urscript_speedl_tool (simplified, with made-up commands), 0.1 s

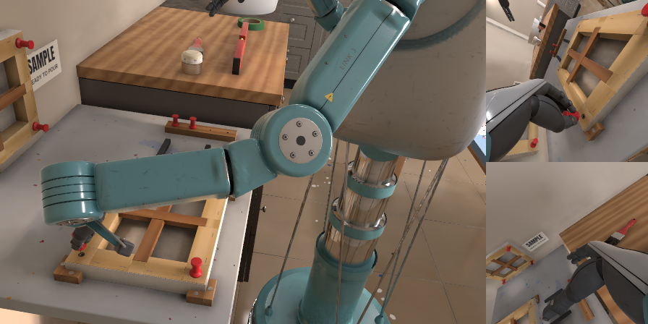R -20 231 1076, -44 49 -75, -65 41 64, 96, tips 15 -12 123, 21 106 124, 4 106 125. L -221 504 503, -37 93 5, -9 1 -100, 5, tips 15 -37 124, 24 -55 125, 6 -57 126. Base. Camera 579, 6 54 84, 99 -10 0

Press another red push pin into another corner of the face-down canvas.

right: speedl(in_tool([0.000, 0.000, 0.000, 0.00, 0.00, 0.00]), a=5)
right: rq_move(0)
right: set_thumb([0.000, 0.000, 0.000])
right: set_index([0.000, 0.000, 0.000])
right: set_middle([0.000, 0.000, 0.000])
left: speedl(in_tool([0.008, 0.000, 0.018, 0.03, 0.06, -0.01]), a=5)
left: rq_move(255)
left: set_thumb([0.000, 0.000, 0.000])
left: set_index([0.000, 0.000, 0.000])
left: set_middle([0.000, 0.000, 0.000])
set_base([0.000, 0.000, 0.00])
